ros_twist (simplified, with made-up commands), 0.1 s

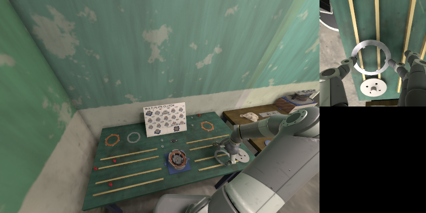R 455 -314 59, 1 0 -100, 99 11 1, 90, tips 0 -59 176, 30 95 176, 0 55 178, -30 99 174. Base. Camera 26 158 865, 78 2 -63, 3 -100 0

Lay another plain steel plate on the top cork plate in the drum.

twist: {linear: {x: -0.018, y: 0.151, z: 0.046}, angular: {x: 0.00, y: -0.01, z: 0.73}}
gripper: {position: 0.075}
thumb: {thumb_x: 0.000, thumb_y: 0.000, thumb_z: 0.000}
index: {index_x: 0.000, index_y: 0.000, index_z: 0.000}
middle: {middle_x: 0.000, middle_y: 0.000, middle_z: 0.000}
ring: {ring_x: 0.000, ring_y: 0.000, ring_z: 0.000}
cmd_vel: {linear: {x: 0.000, y: 0.000}, angular: {z: 0.00}}
